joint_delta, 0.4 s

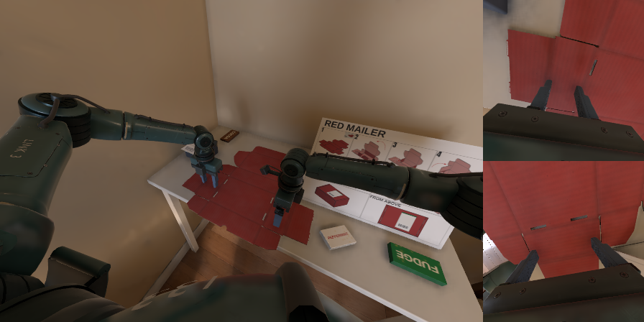R joints 81 17 -98 90 82 -79 -4, 446 -26 28, -1 0 -100, 98 -21 -1, 102. L joints 98 43 -123 88 97 -63 30, 499 264 24, 0 0 -100, -21 -98 0, 44. Torso joints 351. Base. Camera 111 23 508, 73 21 -65, 27 -96 0

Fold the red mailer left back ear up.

R475494491476483522488500 L470489501477492520495500
